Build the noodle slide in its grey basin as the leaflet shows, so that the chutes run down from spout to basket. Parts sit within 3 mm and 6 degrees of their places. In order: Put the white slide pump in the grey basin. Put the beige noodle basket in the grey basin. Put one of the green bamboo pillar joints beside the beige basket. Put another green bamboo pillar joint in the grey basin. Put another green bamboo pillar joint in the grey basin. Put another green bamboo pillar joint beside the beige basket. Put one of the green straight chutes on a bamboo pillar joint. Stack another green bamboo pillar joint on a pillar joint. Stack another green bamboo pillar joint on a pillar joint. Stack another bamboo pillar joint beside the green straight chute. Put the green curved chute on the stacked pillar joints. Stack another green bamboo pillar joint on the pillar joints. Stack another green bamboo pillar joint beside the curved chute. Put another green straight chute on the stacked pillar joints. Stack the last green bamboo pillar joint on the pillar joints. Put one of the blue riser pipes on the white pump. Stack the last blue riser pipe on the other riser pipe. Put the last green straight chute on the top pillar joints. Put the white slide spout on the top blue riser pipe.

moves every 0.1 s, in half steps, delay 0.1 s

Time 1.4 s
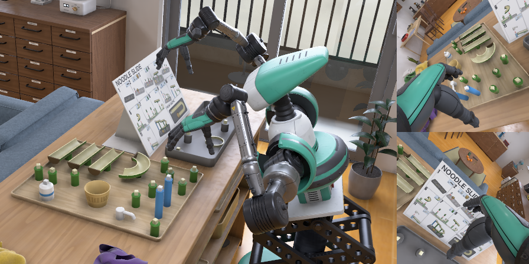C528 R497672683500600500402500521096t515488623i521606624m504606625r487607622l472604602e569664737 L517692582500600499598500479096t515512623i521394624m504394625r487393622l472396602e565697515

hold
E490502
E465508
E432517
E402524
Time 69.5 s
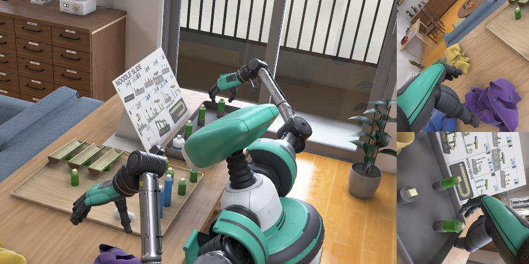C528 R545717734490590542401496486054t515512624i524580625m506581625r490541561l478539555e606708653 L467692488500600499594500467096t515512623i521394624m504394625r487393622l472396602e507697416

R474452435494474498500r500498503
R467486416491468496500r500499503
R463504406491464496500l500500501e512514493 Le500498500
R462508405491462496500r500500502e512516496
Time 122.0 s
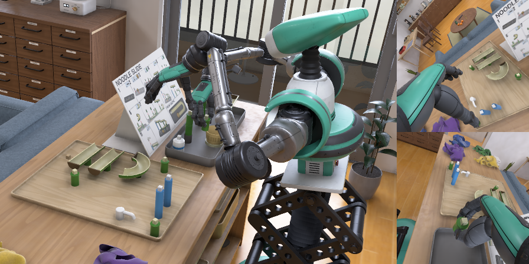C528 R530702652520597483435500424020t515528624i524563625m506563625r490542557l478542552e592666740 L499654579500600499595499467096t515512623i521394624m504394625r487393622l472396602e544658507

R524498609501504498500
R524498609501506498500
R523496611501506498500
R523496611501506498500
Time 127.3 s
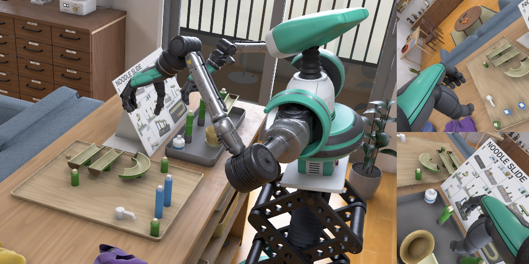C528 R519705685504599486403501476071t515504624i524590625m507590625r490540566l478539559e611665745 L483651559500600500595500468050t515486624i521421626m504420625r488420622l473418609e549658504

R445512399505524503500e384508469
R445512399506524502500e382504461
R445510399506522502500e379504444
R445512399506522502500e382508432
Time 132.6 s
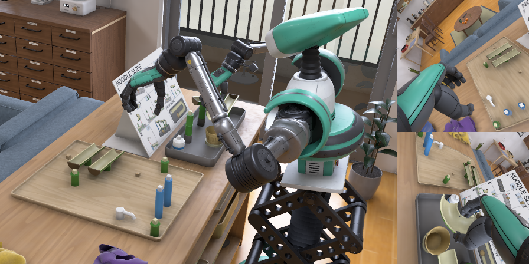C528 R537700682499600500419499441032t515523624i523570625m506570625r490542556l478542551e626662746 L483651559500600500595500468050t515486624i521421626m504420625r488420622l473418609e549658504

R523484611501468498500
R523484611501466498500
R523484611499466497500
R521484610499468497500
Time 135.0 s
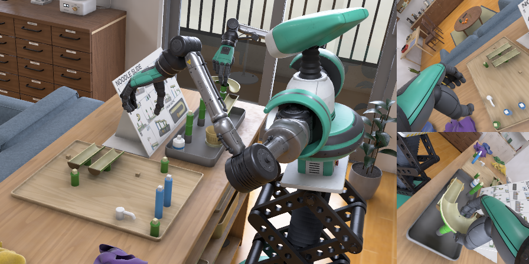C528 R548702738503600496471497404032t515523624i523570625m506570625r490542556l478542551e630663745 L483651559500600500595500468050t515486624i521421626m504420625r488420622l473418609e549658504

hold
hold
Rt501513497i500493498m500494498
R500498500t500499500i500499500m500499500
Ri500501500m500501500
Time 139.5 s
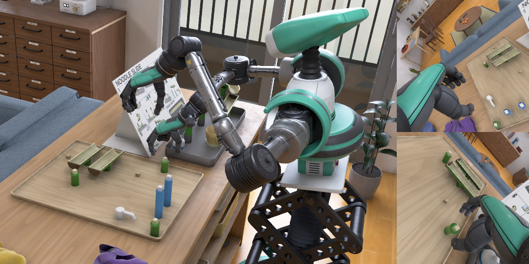C528 R496725624500600500401500513055t515512624i524582625m507582625r490540566l479540559e554675700 L483651559500600500595500468050t515486624i521421626m504420625r488420622l473418609e549658504

R503548502t500505500i500495500m500495500
R502544501t500504500i500495500m500495500
R500534500t500504500i500495500m500495500
R502518501t500504500i500495500m500495500
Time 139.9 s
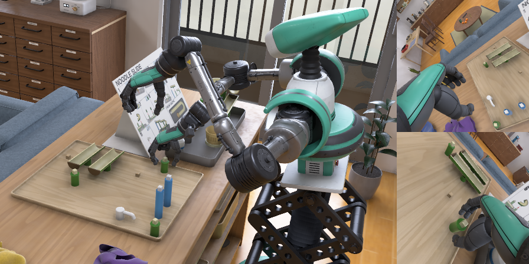C528 R497733624501600500401501513045t515517624i524576625m507576625r490540566l479540559e555679700 L483651559500600500595500468050t515486624i521421626m504420625r488420622l473418609e549658504

Ri500495500m500495500
Rt500503500i500495500m500495500
Rt500503500i500495500m500495500
Rt500504500i500495500m500495500
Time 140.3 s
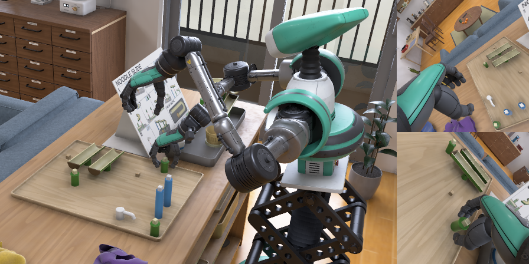C528 R497735624500600500401500513034t515521624i524569625m507569625r490540566l479540559e555680700 L483651559500600500595500468050t515486624i521421626m504420625r488420622l473418609e549658504

Ri500495500m500495500
Rt500504500i500495500m500495500
Rt500504500i500495500m500495500
R500490500t500504500i500495500m500495500
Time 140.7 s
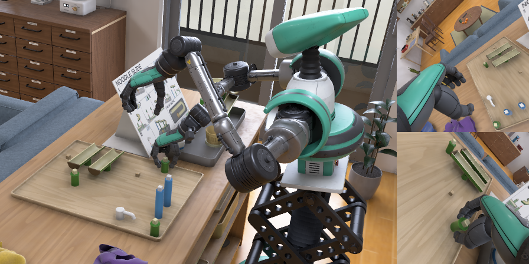C528 R497735624500600500401500513023t515525624i524563625m507563625r490540566l479540559e555680700 L483651559500600500595500468050t515486624i521421626m504420625r488420622l473418609e549658504

R500464500t500499500i500494500m500495500e496478502
R503438509t500504499i499498499m499498499e497466515
R513426538500494500500t501512497i499496498m499496497r500500498l500500498e512464544
R522430565500488500500t502520495i498495498m499495497r500500497e531468573
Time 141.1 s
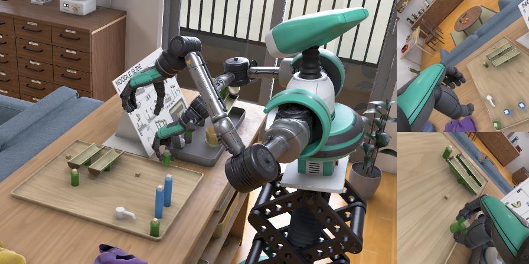C528 R498724627500600500401500512021t515525624i524561625m506561625r490540565l479540559e556675705 L482651558500600500595500468050t515486624i521421626m504420625r488420622l473418609e549658504

R528436585500486500500i499493497m500494497l501500497e546470586
R531444595500484500500i498491497m500492497r500500497e561472593
R533448596500482500500t501516496r500500497l501501498e570474590
R533450596500482500500l500500498e579476583
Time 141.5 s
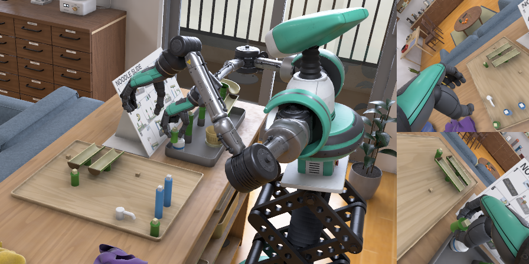C528 R504712646499600500400499500020t515527624i524562625m506561625r490540562l479540556e568668723 L483651559500600500595500468050t515486624i521421626m504420625r488420622l473418609e549658504

R533450596501484498500r500500497l500500498
R533448596501484498500
R533448596501484498500r500501497l500501498
R530450592500484500500
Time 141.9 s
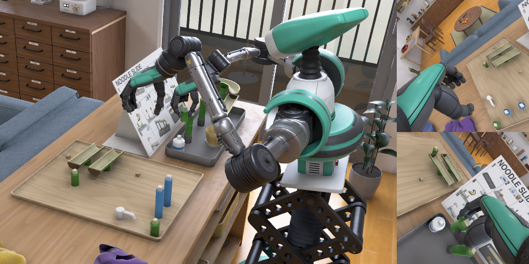C528 R511701666500600500401500488020t515527624i523562625m506561625r490540559l479540553e587664738 L483651559500600500595500468050t515486624i521421626m504420625r488420622l473418609e549658504

R526458577500486500500
R519470555501490498500r500501498l500501498
R510484528
hold
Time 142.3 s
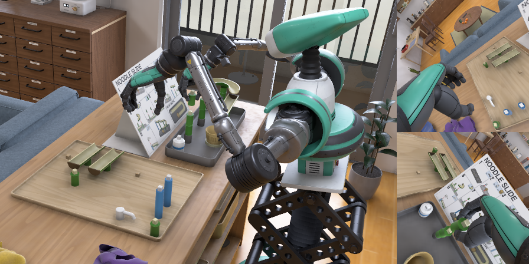C528 R515694678500600500402500481020t515527624i523562625m506561625r490542556l478542551e599663743 L483651559500600500595500468050t515486624i521421626m504420625r488420622l473418609e549658504

R500500500500500500500t500516495r499502499
hold
hold
R497520501500496500500
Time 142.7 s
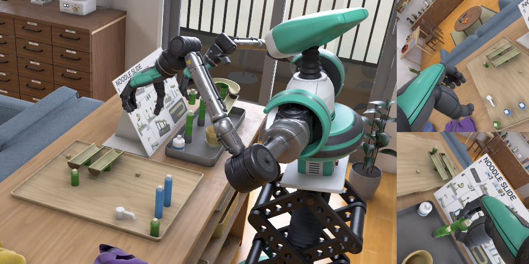C528 R515695679500600500402500481019t514527624i523561625m506561625r490543556l478542551e599663743 L483651559500600500595500468050t515486624i521421626m504420625r488420622l473418609e549658504

R496540499499492497500e503508502
R496544499499492497500e504508501
R497536501
R500530500
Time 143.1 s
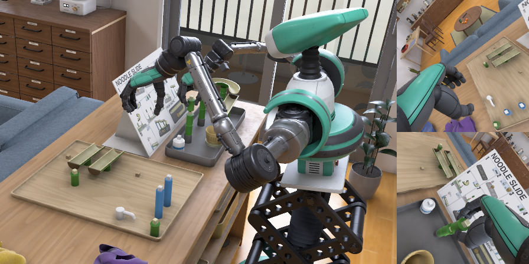C528 R514702678501600500403501476019t514527624i523561625m506561625r490543556l478542551e600664743 L482651559500600500595500468050t515486624i521421626m504420625r488420622l473418609e549658504

R501528498
R500514500
hold
hold
Rt501512497i499494498m500494498
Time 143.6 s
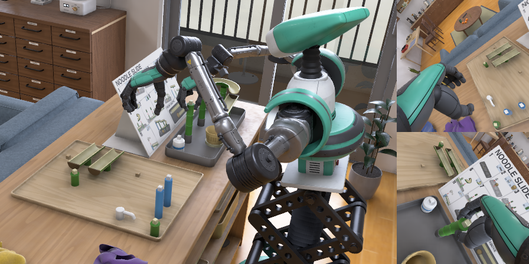C528 R514706678501600500403501476021t514526624i524561625m506561625r490543556l478542551e600666743 L483651559500600500595500468050t515486624i521421626m504420625r488420622l473418609e550657504

R500502500t500504499i500498499m500498499
Rt500499500i500501500m500501500
Rt500499500i500502500
R500500500t500499500i500502500m500502500
Rt500498500i500503500m500503500
Rt500495500i500507500m500508500r500499501l500499501
R502494501t501489500i500513500m500514500r500499502
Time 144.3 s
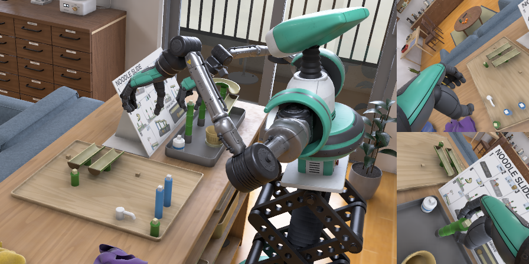C528 R514706678501600500403501476026t514524624i524565625m506564625r490543556l478542551e600666743 L483651559500600500595500468050t515486624i521421626m504420625r488420622l473418609e550657504

R502474501t501487500i500515500m500515500r500498506l501498505
R498450499t501492500m500511500r500499504l501499504
R483428496502500501500t500497500r500499507
R462424492504500501500r500499505l501498503
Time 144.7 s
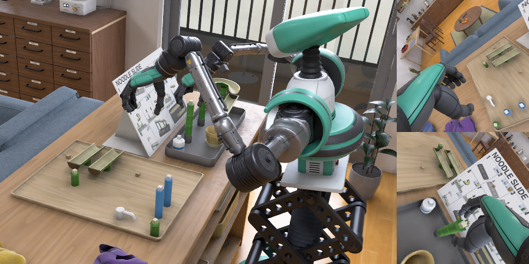C528 R514701678501600500403501476052t515512624i524579625m506579625r490541560l479540555e599664743 L483651559500600500595500468050t515486624i521421626m504420625r488420622l473418609e550657504

R432450486508500503500l501499503e433478475
R413486483511498502500r500500502e422482463
R417504484511498502500
R435504486508500503500l500500501
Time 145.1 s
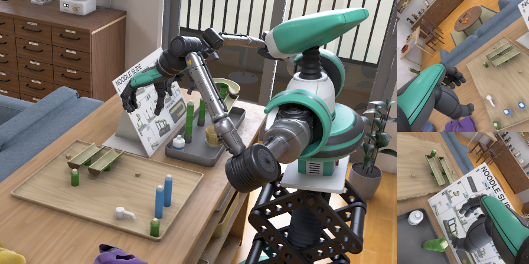C528 R499690676500600506403501475054t515512624i524581625m506581625r490540566l479539558e583659735 L482651559500600500595500468050t515486624i521421626m504420625r488420622l473418609e549657504

R466506494l500500501 L503500499
R488502499502500504500
hold
hold
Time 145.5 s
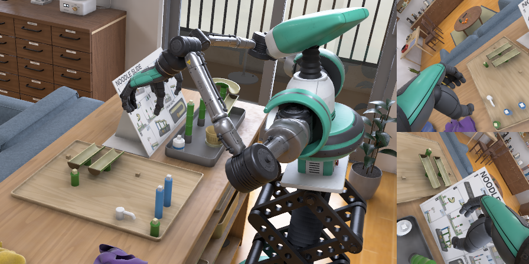C528 R492691675498600509403501475054t515512624i524581625m506581625r490541566l479539559e579660733 L483651559500600500595500468050t515486624i521421626m504420625r488420622l473418609e550657504

hold
B500504500
B500512500
B500521500
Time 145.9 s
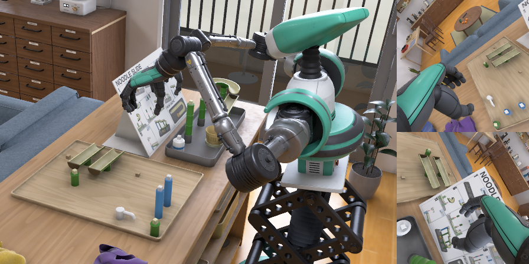C528 R492691674498600508403500475054t515512624i524581625m506581625r490541566l479539559e579660731 L482650558500600500595500468050t515486624i521421626m504420625r488420622l473418609e549657502

B500530500
B500538500
B500545500
B500550500
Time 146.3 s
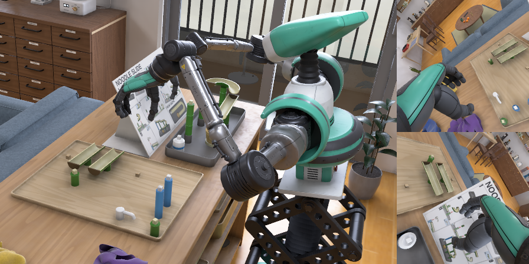C528 R488691661498600509403500475054t515512624i524581625m506581625r490541566l479539559e574660716 L478651545500600500595500468050t515486624i521421626m504420625r488420622l473418609e544657487

B500554500
B500556500
B500558500
B500559500
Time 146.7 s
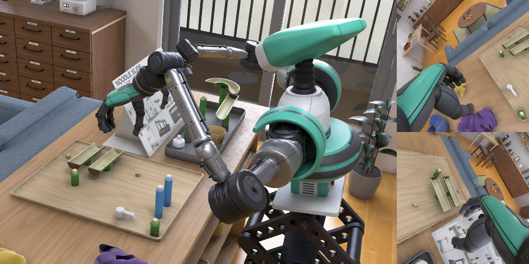C528 R480691639498600509403500475054t515512624i524581625m506581625r490541566l479539559e566660694 L470651522500600500595500468050t515486624i521421626m504420625r488420622l473418609e536657465

B500557500
B500553500
B500549500
B500543500
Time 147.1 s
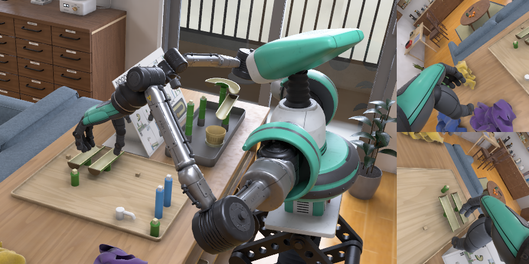C528 R472691616498600509403500475054t515512624i524581625m506581625r490541566l479539559e558660672 L462651499500600500595500468050t515486624i521421626m504420625r488420622l473418609e529657443

B500536500
B500529500
B500520500
B500511500
